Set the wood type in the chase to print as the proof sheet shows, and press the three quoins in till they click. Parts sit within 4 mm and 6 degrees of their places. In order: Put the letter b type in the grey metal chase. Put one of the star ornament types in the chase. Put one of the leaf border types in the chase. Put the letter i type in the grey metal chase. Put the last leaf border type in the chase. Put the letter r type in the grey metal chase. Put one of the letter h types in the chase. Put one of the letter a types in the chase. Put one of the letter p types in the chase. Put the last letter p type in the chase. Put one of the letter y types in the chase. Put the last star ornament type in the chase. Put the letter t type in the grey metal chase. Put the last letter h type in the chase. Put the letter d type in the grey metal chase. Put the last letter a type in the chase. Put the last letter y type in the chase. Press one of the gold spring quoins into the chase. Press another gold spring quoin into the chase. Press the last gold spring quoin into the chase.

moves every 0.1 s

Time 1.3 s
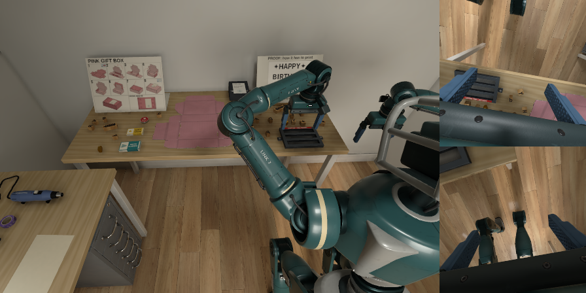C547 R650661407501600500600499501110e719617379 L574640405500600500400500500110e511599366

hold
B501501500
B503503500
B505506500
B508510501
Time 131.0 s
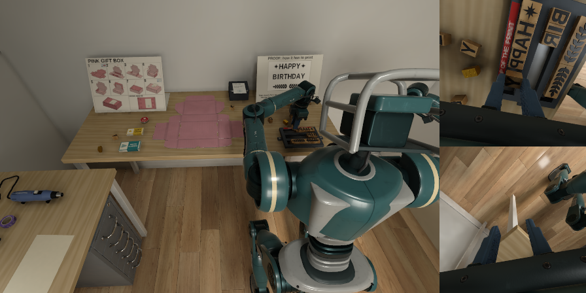C547 R677671425500600500453500412042e722635368 L596691466500600500504500400025e534643425

L500503500500501499500
L499506500
L499509500
L500511500
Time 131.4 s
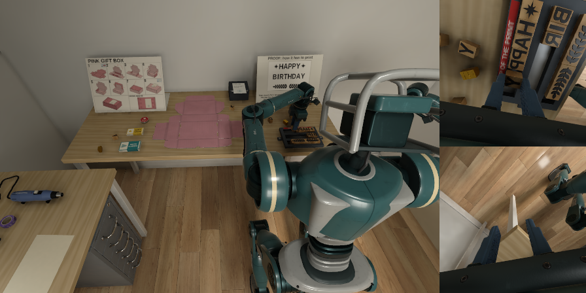C547 R677671425500600500453500412042e722635368 L596694466501600500503500400025e533644425

L500512500
L501510500
L502507500
L503504500
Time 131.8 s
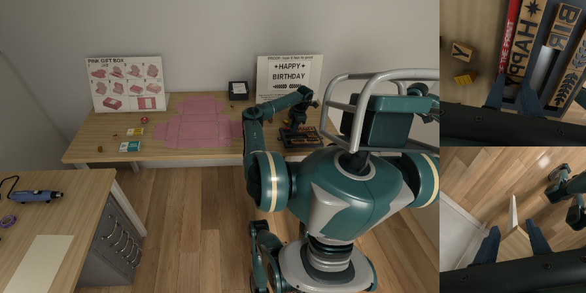C547 R677671425500600500453500412042e722635368 L596698466500600500503500400025e533647425

L502502500
hold
hold
R494503509 L500501500500500500510
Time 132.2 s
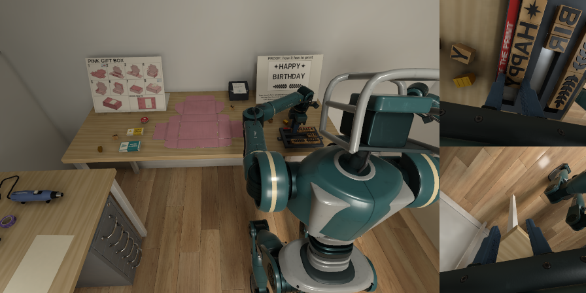C547 R677671425500600500453500412042e722635368 L596698466500600500503500400025e534647425

R486507520 L500500500500500500507
R478511533 L500494500
R472513542500501500500 L498486500
R469514547 L492476496500499500500
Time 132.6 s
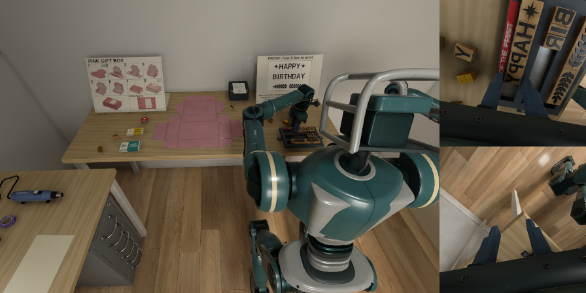C547 R668676440500600499453499412042e718631381 L596695466500600500503500400032e533645425

R468515549e471488546 L481472491500497500510
R467515549501501500500e467490545 L464476482500494500500
R467515549 L449485474500492500500
R467515549 L441489469499491500500
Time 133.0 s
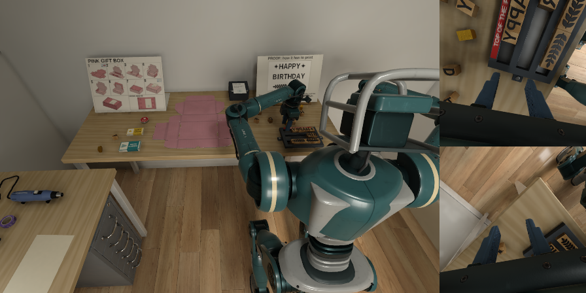C547 R655683461500600499452499412042e704627401 L579686458501600501512501401042e517642423

R467515549501501501500 L440490468499491500500
R468515548 L441490469499491500500
R471516544 L441490468499490500500
R479518532 L440490468499490501500
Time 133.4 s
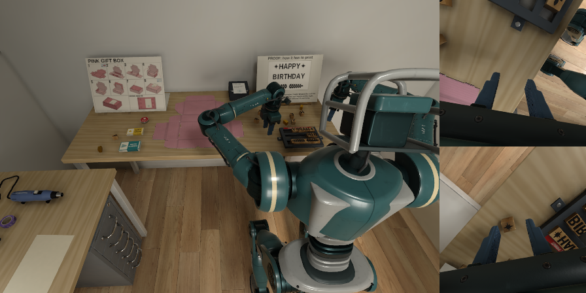C547 R643690480500600499451499413042e686630417 L554681446501600501526501403042e491641413

R488518519 L440489468499491501500
R495511509 L440489468499491500500
L441489469499491500500
L440490469499491500500
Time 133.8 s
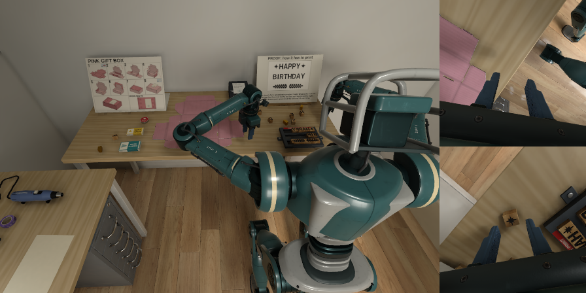C547 R640694483500600500451500413042e681633420 L529677433501600501538501408042e471641394

R501500500 L440490469499491501500
L441490469499491501500
L443490470499491500500
L453492475499492500500
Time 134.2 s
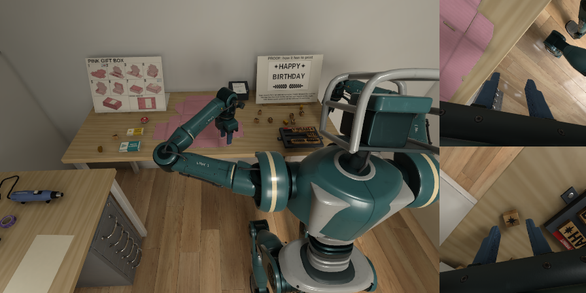C547 R641694483500600500451500413042e681633420 L504673422501600501550500413042e458641369

L465494481499495501500
L482497490499498501500
L493499497
hold
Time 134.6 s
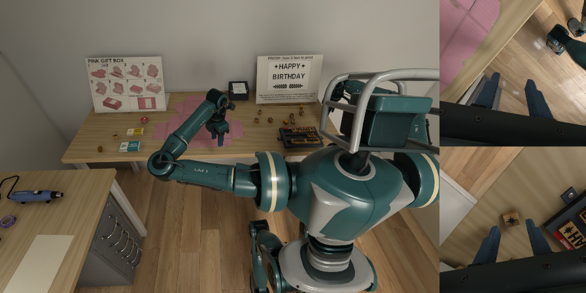C547 R641694483500600500451500413042e681633420 L497671418500600500553500415042e456641360

hold
R501510500500499500497
R502520501500497500500
R503522501500498500496
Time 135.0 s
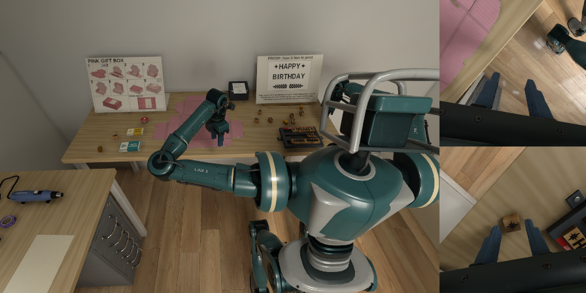C547 R641699483500600500453500412035e681635420 L497671418500600500553500415042e456641360

R501515501500499500500
R500508500
hold
R500500500
hold
R500500500500500500484
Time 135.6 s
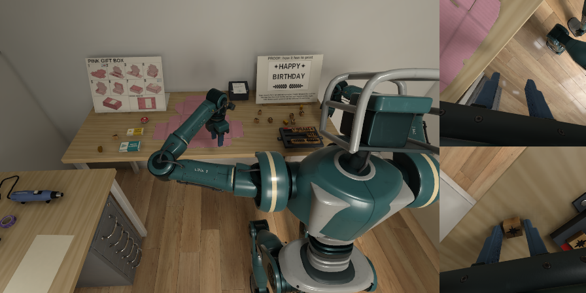C547 R641702483500600500453500411035e681636421 L497671418500600500553500415042e456641360

R500501500
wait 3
R500501500500500500493
R500501500500500500504
hold
R500499500
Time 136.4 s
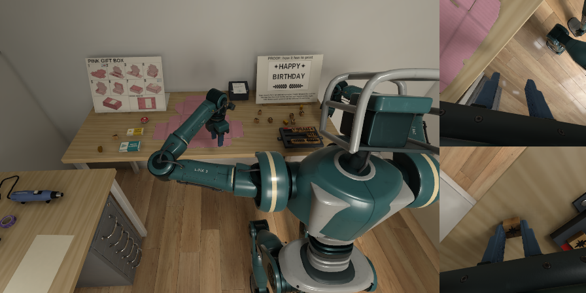C547 R641702483500600500453500411025e681637421 L497671418500600500553500415042e456641360

R500487500
R498472500
R490463497500497500500e496480499
R478466492500494500500
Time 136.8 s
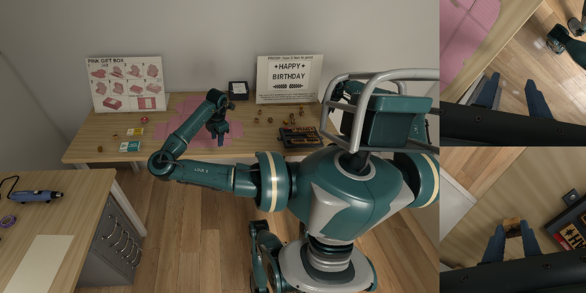C547 R640692483500600500455500411025e681632420 L497671418500600500553500415042e456641360

R460479484500488500500 L500500500
R445493479500484500500
R437500476500482499500
R436500476500481500500
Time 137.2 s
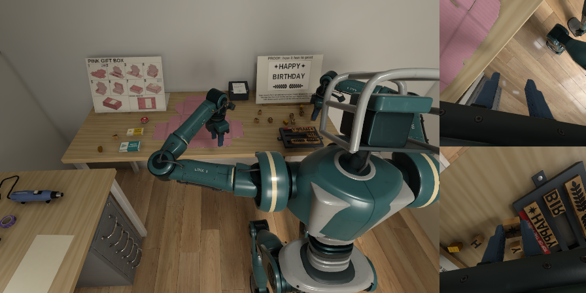C547 R619687476500600500474500403025e672628423 L497671418500600500553500415042e456641360

R437500476500481500500
R441501477500482501500
R453506482500486501500
R468510488500491500500e477503503
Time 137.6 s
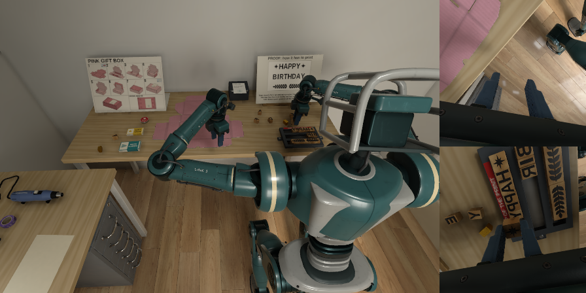C547 R594688467500600500499500400025e658629427 L497671418500600500553500415042e456641360

R484508494500496500500e488501501
Re496499500
hold
hold
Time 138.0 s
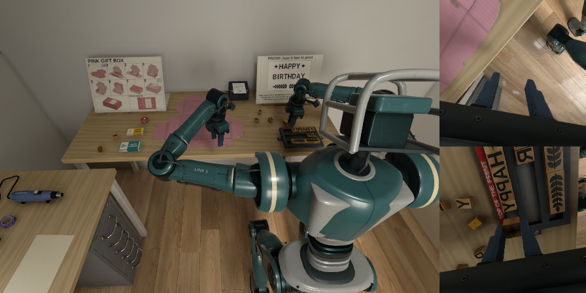C547 R590690466500600500503500400025e654629427 L497671418500600500553500415042e456641360

hold
hold
R500510500500498500500
R500518500
R500519500
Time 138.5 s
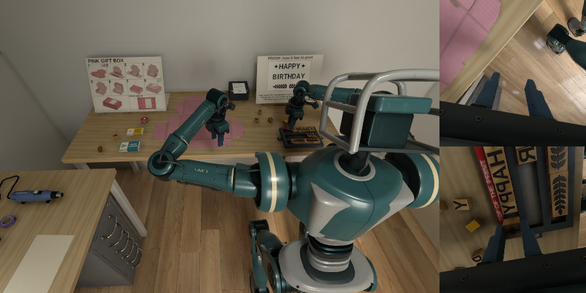C547 R590694466500600500505500400025e654631428 L497671418500600500553500415042e456641360

R500514501500499500500
R500511500
R501510500
R502507500
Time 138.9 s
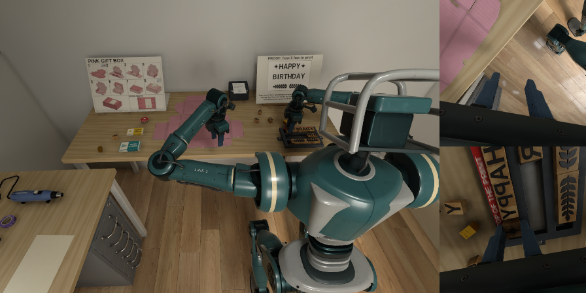C547 R591699466500600500506500400025e654633428 L497671418500600500553500415042e456641360

R503505500
hold
hold
hold
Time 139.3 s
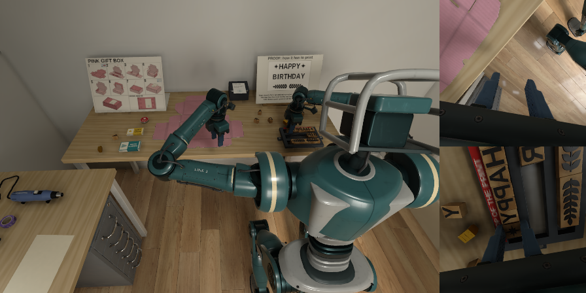C547 R591700466500600500506500400025e655634428 L497671418500600500553500415042e456641360

R500500500500500500510
R500500500500500500507
hold
hold
R500497500
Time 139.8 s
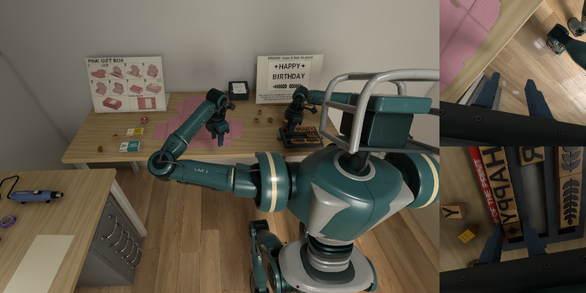C547 R591700466500600500506500400032e655634428 L497671418500600500553500415042e456641360

R500491500
R498485501500506500500
R495481503500518500500
R491483506499529500510
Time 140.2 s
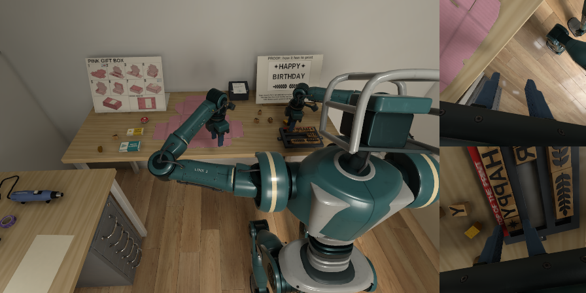C547 R590695467500600500494500400032e654631428 L497671418500600500553500415042e456641360

R488488507499538500500
R486492508500543500500
R486493508500544500500
R488494507500539500500
